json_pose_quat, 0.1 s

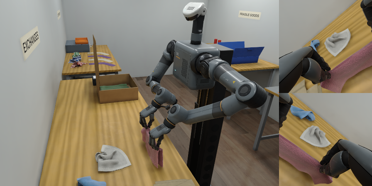R 367 95 140, 1 2 -100, 100 1 1, 2, tips 16 32 125, 24 50 125, 6 52 125, -13 48 121. L 369 278 138, 0 0 -100, -100 -1 0, 0, tips 16 -35 124, 24 -53 126, 6 -52 125, -13 -47 121. Base. Camera 691 1153 860, -23 -88 -41, -97 25 1
{"right": {"position": [0.367, 0.095, 0.140], "rotation": [0.004, -0.704, -0.710, -0.008], "gripper": 0.002, "thumb": [0.016, 0.032, 0.125], "index": [0.024, 0.050, 0.125], "middle": [0.006, 0.052, 0.125], "ring": [-0.013, 0.048, 0.121]}, "left": {"position": [0.369, 0.278, 0.138], "rotation": [0.000, -0.712, 0.702, 0.001], "gripper": 0.000, "thumb": [0.016, -0.035, 0.124], "index": [0.024, -0.053, 0.126], "middle": [0.006, -0.052, 0.125], "ring": [-0.013, -0.047, 0.121]}, "base": [0.000, 0.000, 0.000]}

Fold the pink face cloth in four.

{"right": {"position": [0.374, 0.087, 0.168], "rotation": [0.003, -0.704, -0.710, -0.007], "gripper": 0.000, "thumb": [0.022, 0.071, 0.106], "index": [0.022, 0.028, 0.113], "middle": [0.006, 0.040, 0.119], "ring": [-0.012, 0.048, 0.121]}, "left": {"position": [0.375, 0.273, 0.166], "rotation": [0.001, -0.712, 0.702, 0.003], "thumb": [0.022, -0.073, 0.106], "index": [0.022, -0.029, 0.115], "middle": [0.006, -0.040, 0.119], "ring": [-0.012, -0.047, 0.121]}}
